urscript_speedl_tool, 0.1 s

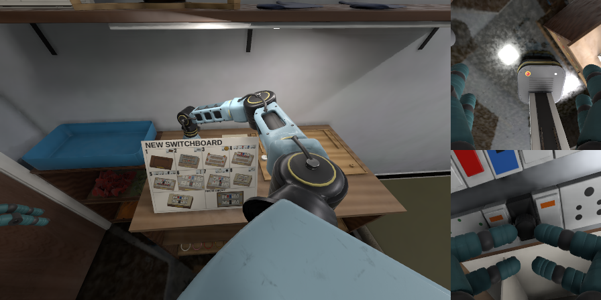R -153 563 504, -2 100 -8, 97 0 -23, 13, tips 18 -15 108, 19 15 109, -19 13 108, -19 -13 108. L -464 353 76, 0 100 0, 58 0 81, 112, tips 19 66 131, 19 -66 131, -19 -66 131, -19 66 131. Base. Head -54 46. Camera 624, 0 72 70, 100 0 0

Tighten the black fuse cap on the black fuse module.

speedl(in_tool([0.002, -0.037, 0.000, 0.16, -0.01, 2.03]), a=5) # right
rq_move(233) # right
set_thumb([0.000, 0.010, 0.006]) # right
set_index([0.000, -0.018, -0.007]) # right
set_middle([0.000, -0.012, -0.001]) # right
set_ring([0.000, 0.009, 0.005]) # right
speedl(in_tool([0.000, 0.000, 0.000, 0.00, 0.00, 0.00]), a=5) # left
rq_move(0) # left
set_thumb([0.000, 0.000, 0.000]) # left
set_index([0.000, 0.000, 0.000]) # left
set_middle([0.000, 0.000, 0.000]) # left
set_ring([0.000, 0.000, 0.000]) # left
set_base([0.000, 0.000, 0.00])
set_head([0.00, 0.00])
